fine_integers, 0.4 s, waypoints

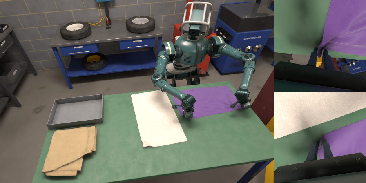R 557 -214 840, -18 10 -98, -98 4 18, 18. L 556 232 843, -15 48 -87, -99 -4 15, 18. Base. Camera 1265 -630 1823, -72 8 -69, 16 99 -5
55727,-21363,83986,21180,-22197,-3038,1754,55580,23185,84304,-19934,19983,6683,1788,0,0,0

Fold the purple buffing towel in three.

55986,-21435,83986,21498,-22313,-2376,2454,55853,23223,84351,-20444,19580,5844,2488,-13,0,0
